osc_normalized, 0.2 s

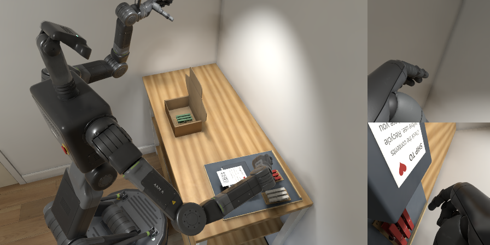R 520 -527 85, 61 -28 -74, 41 91 0, 44, tips 15 6 124, 15 87 126, 6 43 74, -10 40 66, -21 40 59. L 584 166 551, 79 -45 -43, -60 -73 -34, 96, tips 15 12 123, 21 -106 124, 4 -106 125, -13 -107 122, -28 -104 102. Base. Camera -166 -770 1048, 46 52 -72, 74 -67 -1

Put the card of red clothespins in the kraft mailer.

[0.054, -0.023, -0.136, 0.000, 0.000, 0.000, 0.17, 0.000, 0.007, 0.000, 0.000, -0.007, 0.000, 0.000, 0.006, -0.001, 0.000, 0.000, 0.000, 0.000, 0.000, 0.000, -0.001, 0.000, 0.000, 0.000, 0.000, 0.000, -1.00, 0.000, 0.000, 0.000, 0.000, 0.000, 0.000, 0.000, 0.000, 0.000, 0.000, 0.000, 0.000, 0.000, 0.000, 0.000, 0.000, 0.000, 0.000]
